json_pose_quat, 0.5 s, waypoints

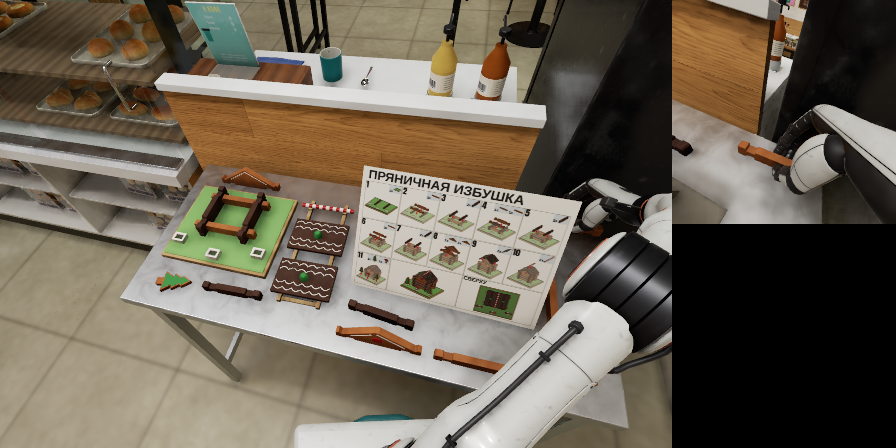R 613 -470 43, 11 33 -94, 96 -27 1, 12, tips 22 50 176, 33 83 178, 9 83 177, -14 57 89, -30 56 81. Base. Camera 60 41 837, 60 6 -80, -2 -100 -9
{"arm": {"position": [0.613, -0.470, 0.043], "rotation": [0.102, -0.784, -0.595, -0.145], "gripper": 0.012, "thumb": [0.022, 0.050, 0.176], "index": [0.033, 0.083, 0.178], "middle": [0.009, 0.083, 0.177], "ring": [-0.014, 0.057, 0.089], "little": [-0.030, 0.056, 0.081]}, "base": [0.000, 0.000, 0.000]}

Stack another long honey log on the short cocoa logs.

{"arm": {"position": [0.632, -0.391, 0.119], "rotation": [0.103, -0.783, -0.596, -0.144], "gripper": 0.000, "thumb": [0.023, 0.060, 0.172], "index": [0.032, 0.077, 0.176], "middle": [0.008, 0.077, 0.175], "ring": [-0.015, 0.058, 0.083], "little": [-0.030, 0.058, 0.075]}}
